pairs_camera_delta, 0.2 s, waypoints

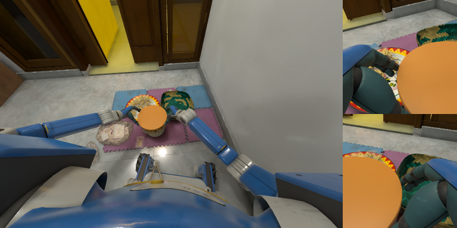R -35 16 779, -58 46 68, 3 -81 58, 95, tips 13 -9 124, 21 102 125, 4 101 125. L -222 19 776, 55 46 70, 7 81 -58, 96, tips 13 10 124, 20 -104 125, 4 -103 125. Base. Camera 835, 0 -56 -83

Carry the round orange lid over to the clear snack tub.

R: position x=+0 y=+1 z=+1 rotation rx=+0.1 ry=+0.1 rz=+0.0 grip=-3 thumb thumb_x=+3 thumb_y=+3 thumb_z=+1 index index_x=+1 index_y=-2 index_z=+0 middle middle_x=+0 middle_y=+0 middle_z=+0 | L: position x=+2 y=+2 z=+1 rotation rx=+0.1 ry=+0.2 rz=+0.1 thumb thumb_x=+2 thumb_y=+0 thumb_z=+1 index index_x=+1 index_y=+2 index_z=+1 middle middle_x=+0 middle_y=+0 middle_z=+0 | base forward=+0 left=+0 turn_left=+0.0
